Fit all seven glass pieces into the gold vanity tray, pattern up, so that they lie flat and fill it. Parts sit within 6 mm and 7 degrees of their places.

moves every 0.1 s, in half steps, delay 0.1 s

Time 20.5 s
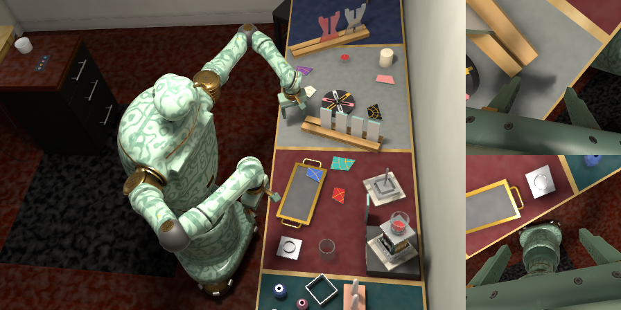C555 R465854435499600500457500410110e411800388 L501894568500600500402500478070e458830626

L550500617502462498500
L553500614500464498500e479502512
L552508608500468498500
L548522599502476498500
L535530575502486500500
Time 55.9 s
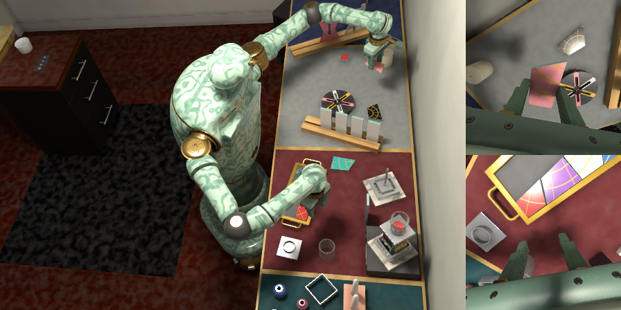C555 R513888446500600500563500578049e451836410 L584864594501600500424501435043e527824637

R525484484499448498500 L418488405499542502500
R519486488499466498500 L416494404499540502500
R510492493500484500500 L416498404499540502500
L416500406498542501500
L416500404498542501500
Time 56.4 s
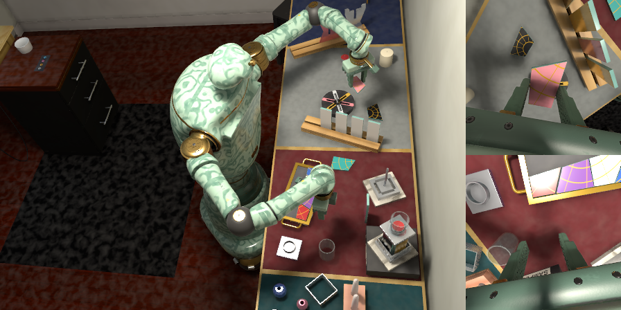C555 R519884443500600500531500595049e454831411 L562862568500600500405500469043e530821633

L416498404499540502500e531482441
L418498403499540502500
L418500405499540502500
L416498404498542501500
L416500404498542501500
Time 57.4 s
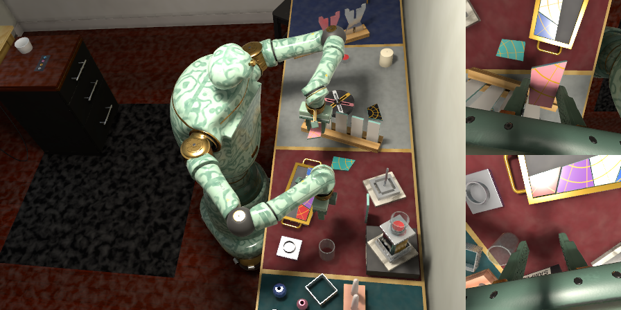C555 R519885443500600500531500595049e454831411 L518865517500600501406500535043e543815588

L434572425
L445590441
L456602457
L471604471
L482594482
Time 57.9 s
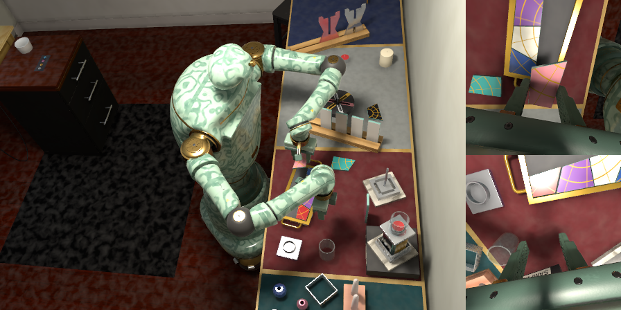C555 R519885443500600500531500595049e454831411 L504889501500600501407500536043e540830564

L490568493498502501500e491562496
L493542498
L496520499
L498508501
hold
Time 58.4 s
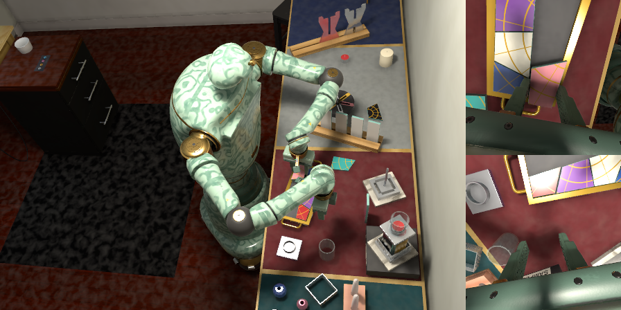C555 R519885443500600500531500595049e454831411 L502902499500600500407500536043e538843562

hold
hold
L500500500
L501502502
L501504502
L500506500
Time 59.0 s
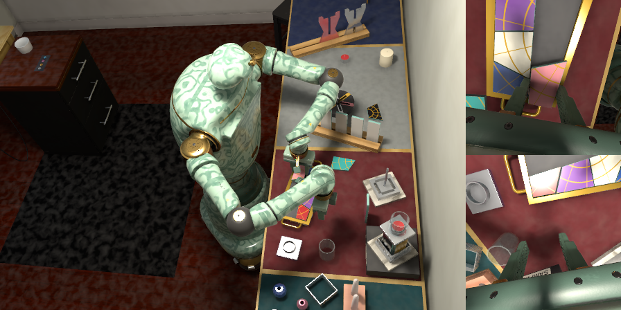C555 R519885443500600500531500595049e454831411 L503903499500600500407500536043e538843562

L500506500499498498500
L498506501
L498506501500500500500
L498508501
hold
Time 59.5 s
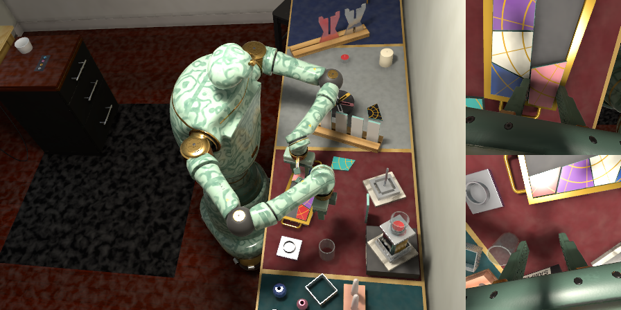C555 R519885443500600500531500595049e454831411 L503905499500600500407500536043e538845562

hold
hold
L500500500500500500510
L500500500500500500507
L499498502
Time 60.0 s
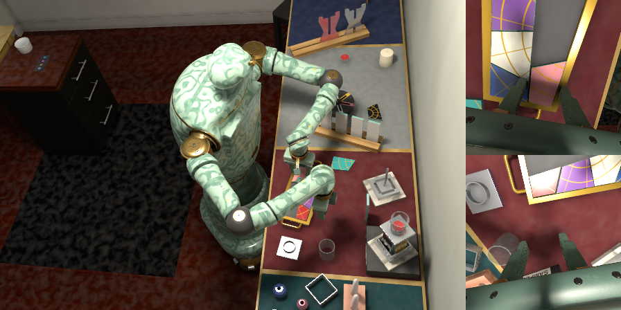C555 R519885443500600500531500595049e454831411 L503906499500600500407500536053e538845562

L499494502
L501476502
L502452501
L508422506
L517400514500500500516
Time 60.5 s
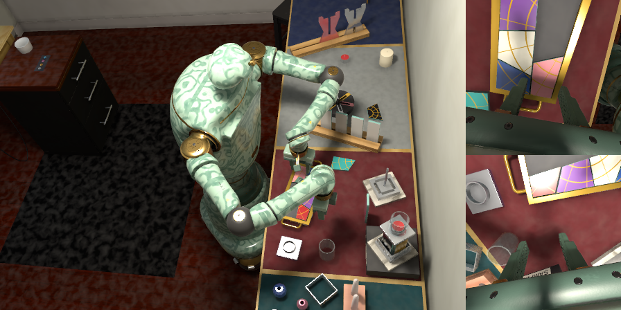C555 R519885443500600500531500595049e454831411 L503898499500600500407500536050e538841562

L531392526e514422533
R499498504498500501524 L543394540502500501500e512426549
R507500523 L559406552e511438568
R517502545 L570422563e511454586
R528506575 L582444574500498500500e509476593
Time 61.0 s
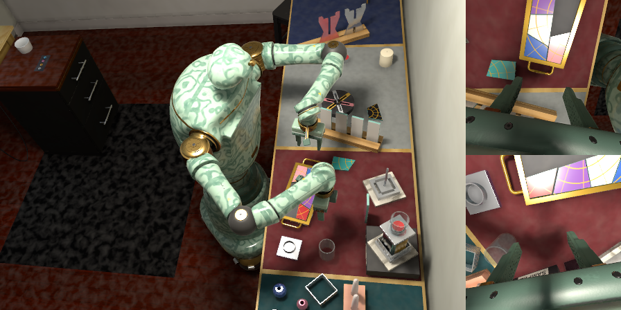C555 R520885446500600500531500595073e455831412 L514871509500600500407500536066e542821574

R537506598 L590462580502494499500
R543506610 L593478583502490499500
R544506616 L593488583500488500500
R542510617 L594496585502488499500
R542516615 L596500585502486499500
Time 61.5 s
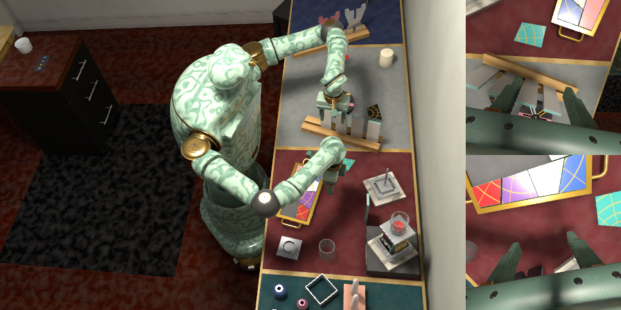C555 R531887474499600499531501595073e473833427 L539863531499600500404500529066e543819601

R543522612 L596504585502486499500
R543528610 L594508585501486498500
R537540599 L591516584501486498500
R530550583501500498500 L590528580501486498500
R519548551 L585546575499486498500
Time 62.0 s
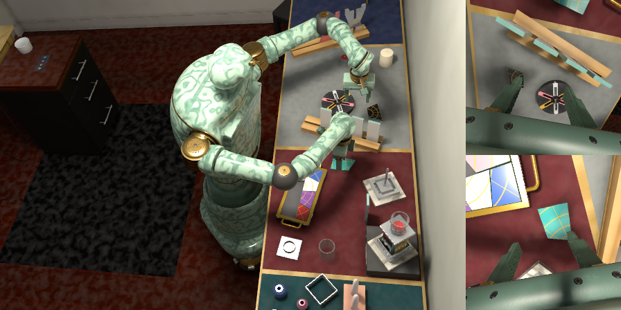C555 R542895504499600499531501595073e489837453 L565866554499600500401500516066e538823619

R509536522e502530527 L577566571500486500500
R504520505 L565584558502488499500
R501508502 L551600546501488498500
L532606532501490498500
L518600520501492498500
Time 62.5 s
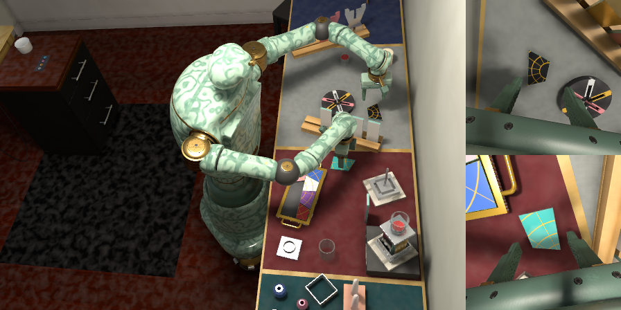C555 R544902509500600500531500595073e490843461 L583887570499600500400499504066e536834624

L509576508
L501548502
L498524501
L498508501
hold
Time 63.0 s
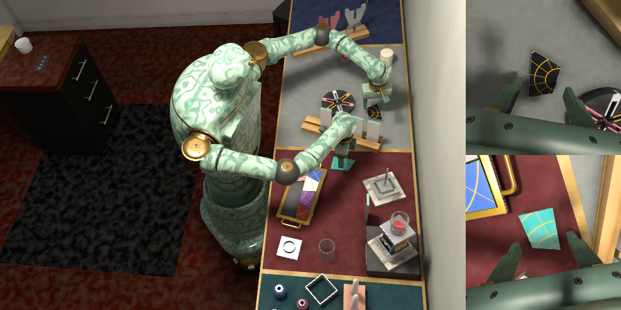C555 R544902509500600500531500595073e490843461 L585902571500600500400500502066e535842624

L500500500
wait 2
R497524497
R494546495
R495544497
R498530501
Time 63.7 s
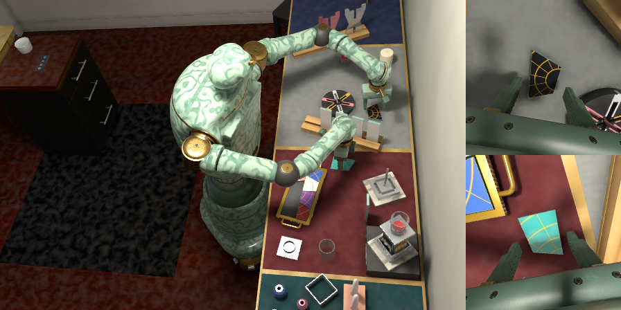C555 R544908508500600500531500595073e489846461 L585902571500600500400500502066e535842624

R498516501
hold
hold
R500498500500500500479
hold
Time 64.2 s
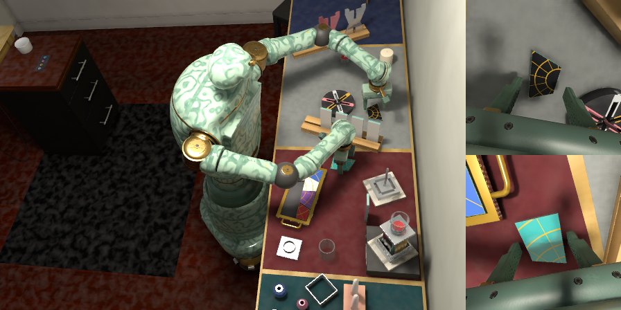C555 R544912508500600500531500595073e489849462 L585902571500600500400500502066e535842624

hold
hold
hold
R498498501500500500493
R498498501500500500504
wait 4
R498476499
R492448494500498500500
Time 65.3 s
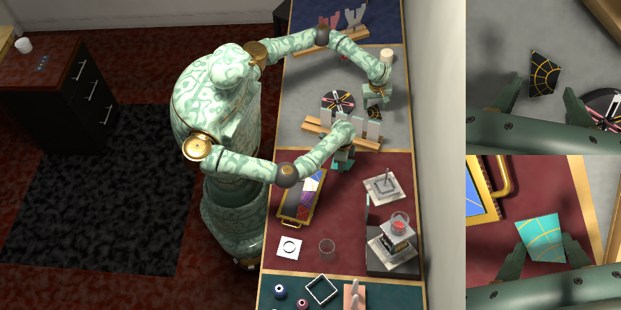C555 R543911508500600500531500595058e489849462 L585903571500600500400500502066e535842624

R475424480500482500500
R456412463500460500500
R432422445500442500500
R415442429501428502500
R406464419499422502500e443470398
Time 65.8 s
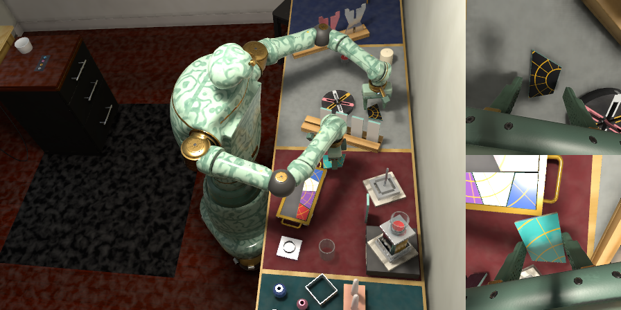C555 R532892498502600500498500600058e486836447 L585903571500600500400500502066e535842624

R401480417499420502500
R401494417499422502500
R401504417499422502500
R401518417499420502500
R404532422499424502500
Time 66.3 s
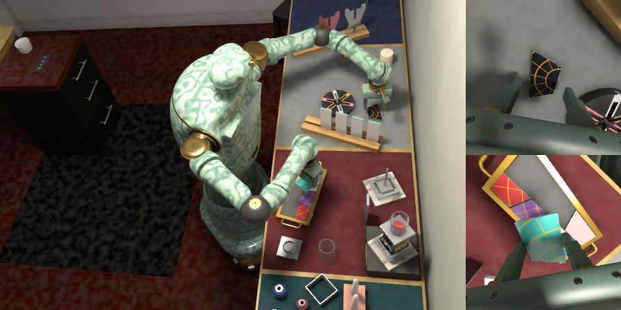C555 R506889476501600500430501571058e466830420 L585902571500600500400500502066e535842624

R421548436501438502500
R442560450500456500500
R467554472498476501500
R485538490
R495520497
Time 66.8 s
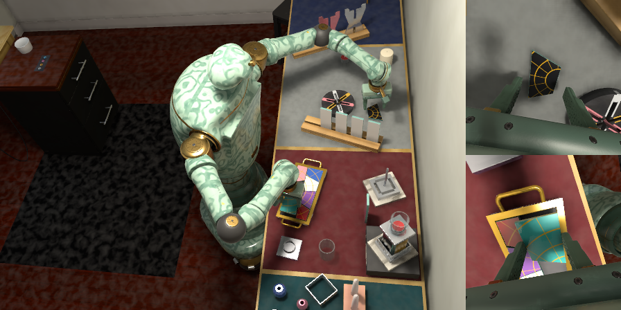C555 R489903463500600500407500536058e446832407 L585902571500600500400500501066e535842624

hold
R500500500
hold
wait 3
R498502501
R498506501
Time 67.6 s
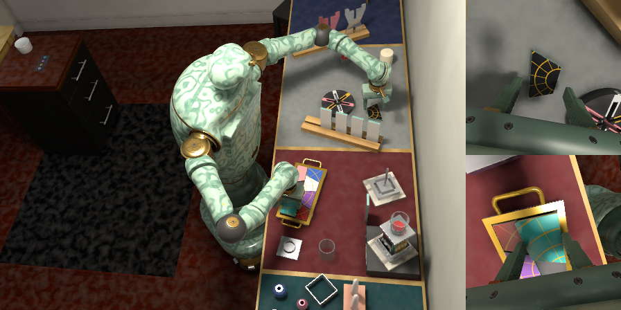C555 R489905463500600500407500536058e446834407 L585902571500600500400500502066e535842624

R498508501
R498508501
R500508500
R500506500
hold
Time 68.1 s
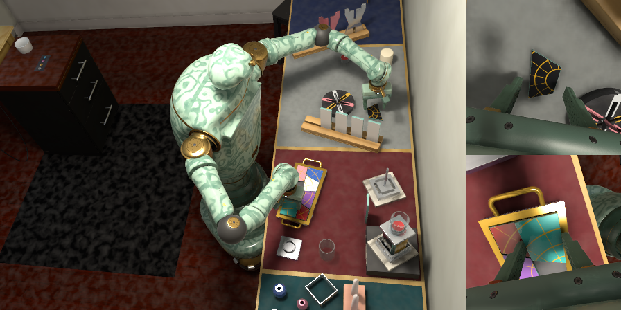C555 R489907463500600500407500536058e446835408 L585902571500600500400500502066e535842624

hold
hold
R498498501500500500510 L500518500
R498498501500500500507 L500534500
L500536500
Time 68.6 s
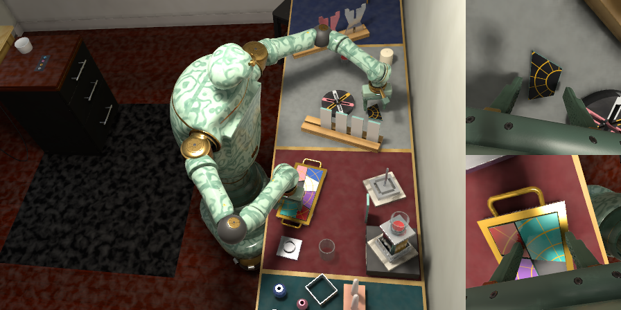C555 R489907463500600500407500536067e446835408 L585905571500600500400500501066e535843624

L498526501
L498514501
hold
R500498500
L498498501500500500478
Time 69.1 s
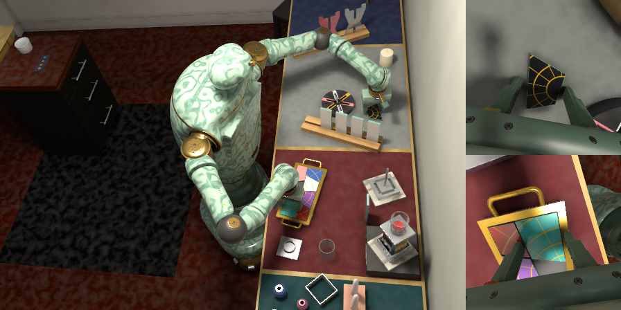C555 R489907463500600500407500536065e446835408 L585910571500600500400500501066e535846623

hold
hold
L500498500
hold
L500498500500500500493
L500498500500500500504
hold
L498498501
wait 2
R497480497 L500476500
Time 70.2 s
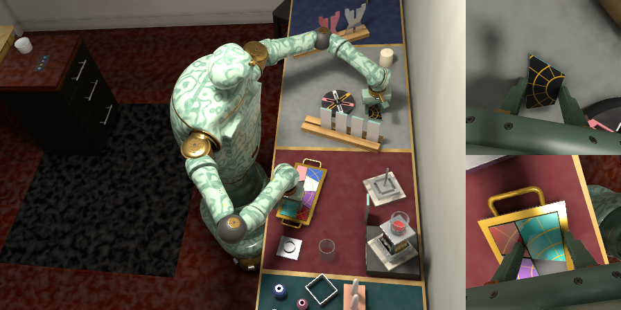C555 R489907463500600500407500536065e446835408 L585910571500600500400500501050e535846623

R495460489 L498450499
R487444468 L494418493
R480434445 L488396489
R474440424 L479386479
R469452409 L470386467
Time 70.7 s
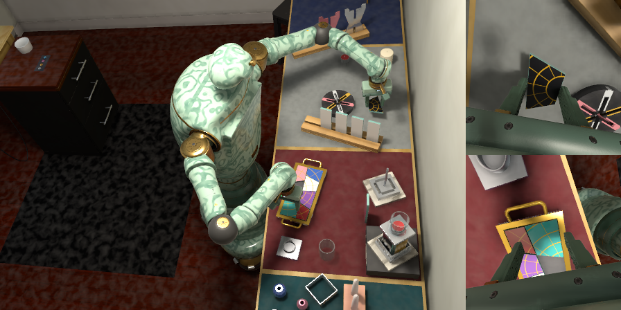C555 R487896456500600500407500536065e437829404 L584894570500600500400500501050e535839624

R467462401 L457396454
R466472397 L446406443
R466480404 L432424432
R470486413 L423442422
R478490433 L417460416498504501500
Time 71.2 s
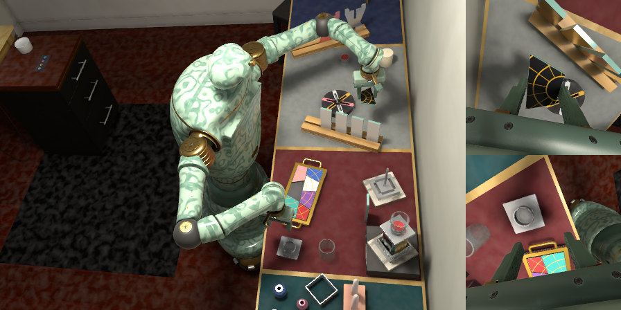C555 R478886430500600501407500536065e411826401 L571868557500600500400500502050e538826620

R485494456 L414476413498508501500
R492498479 L414488413499510502500
L412494411499510502500
L412498411500512500500
L412498411500512500500
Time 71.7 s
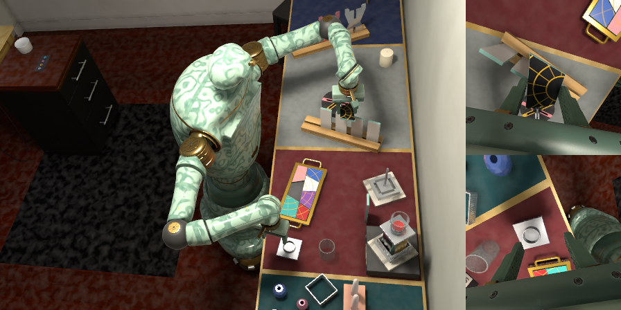C555 R475885419500600500407500536065e404826402 L548862534500600500400500508050e542818605

L411498409498512501500e505488409
R500498500 L409500410499512502500e499492404
L412504411499512502500e492498396
L413510411498512501500
L412522413498512501500
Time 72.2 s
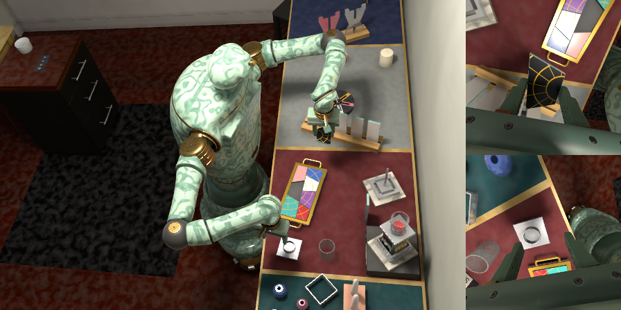C555 R475885419500600500407500536065e405826402 L524862509500600501402500519050e542815579

L415536416498512501500
L422556425498512501500
L430574433498510501500
L444590445498510501500e473576435
L457602459498512501500
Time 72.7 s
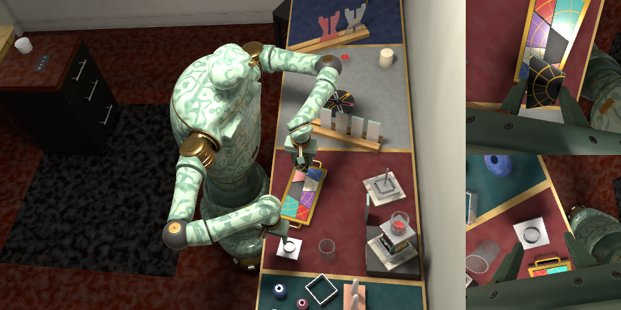C555 R475885419500600500407500536065e405826402 L503875488500600501405500530050e535821553

L470604475498508501500
L482594487498504501500
L490568495
L495542497
L498520499
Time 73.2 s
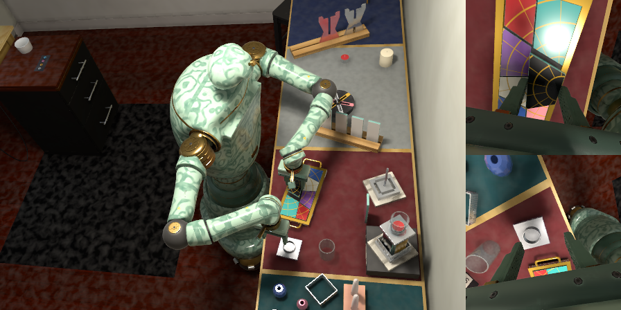C555 R475885419500600500407500536065e405826402 L497900481500600501406500535050e530841545

hold
L501500502
hold
hold
L498498501
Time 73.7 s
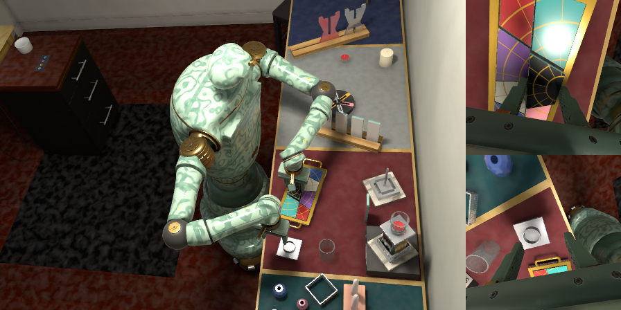C555 R475885419500600500407500536065e405826402 L496903481500600500407500535050e530843545

hold
L500500500
L500504500
L501506502
L499508502
L498508501
L500508500
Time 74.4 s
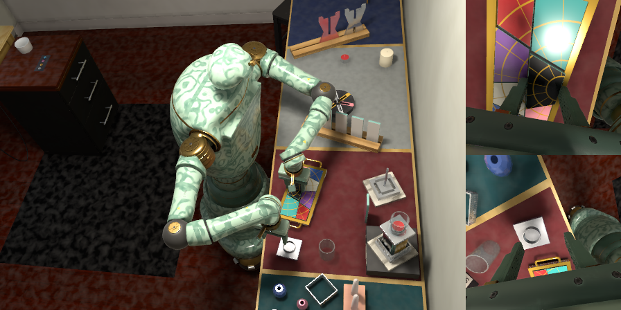C555 R475885419500600500407500536065e405826402 L496905481500600500407500536050e529844546

hold
hold
hold
L498498501500500500510
L498498501500500500507
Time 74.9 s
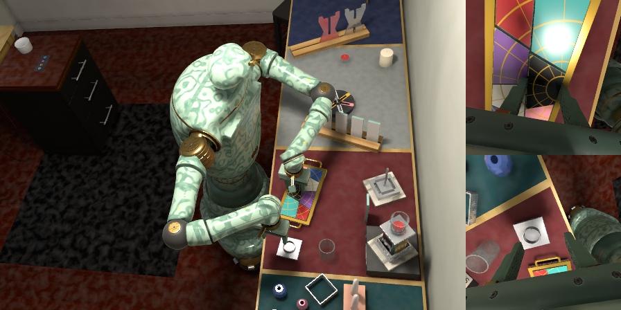C555 R475885419500600500407500536065e405826402 L497906481500600500407500535052e529845546

hold
hold
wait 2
L504488499
L509472495
L525456484
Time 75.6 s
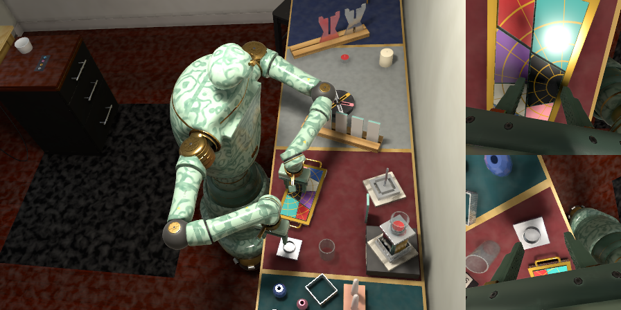C555 R475885419500600500407500536065e405826402 L497904481500600500407500535057e529844545

L545446470
L566444456e494474485
L580448447e485482477
L584456444
L580464447
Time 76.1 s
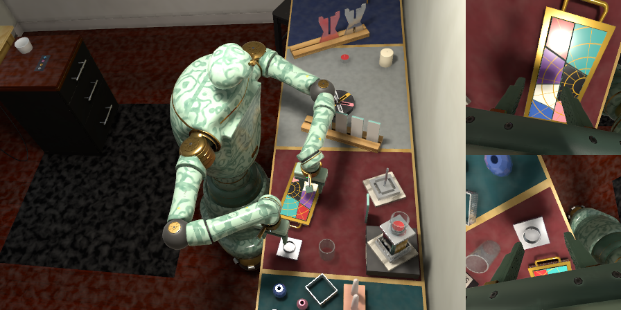C555 R475885419500600500407500536065e405826402 L513890470499600500407499535057e528837542

R498500501 L567474458
L547484469
L528490481
hold
hold
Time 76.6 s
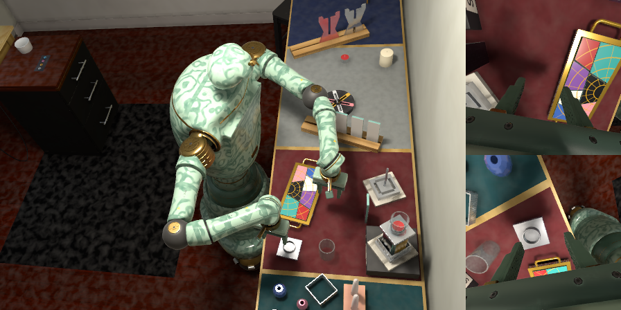C555 R475885419500600500407500536065e405826402 L527884461499600500407499536057e521834533

hold
L500500500499500498500
hold
hold
hold
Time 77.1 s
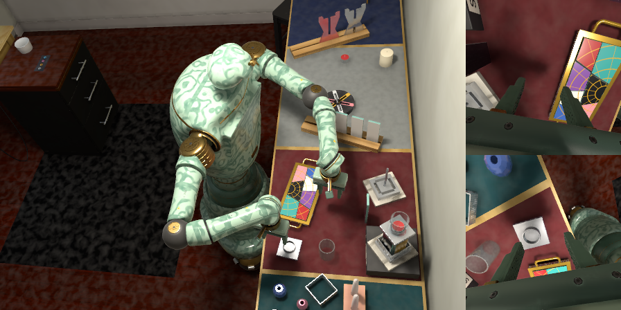C555 R475885419500600500407500536065e405826402 L527885461500600500407500536057e521834533

hold
hold
hold
hold
hold
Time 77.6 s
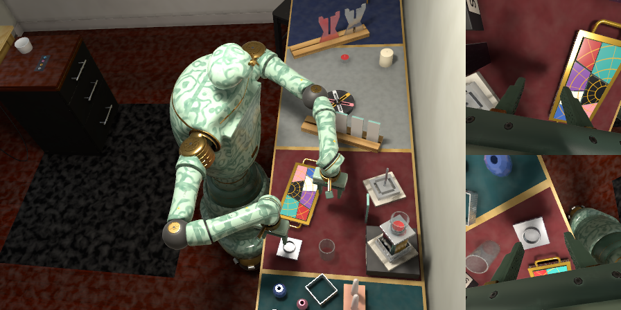C555 R475885419500600500407500536065e405826402 L527885461500600500407500536057e521834533

hold
hold
hold
hold
hold
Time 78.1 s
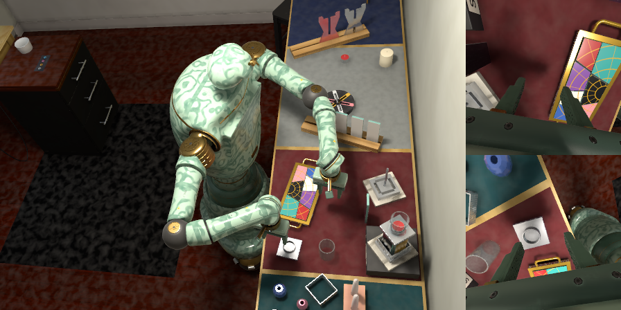C555 R475885419500600500407500536065e405826402 L527885461500600500407500536057e521834533

done
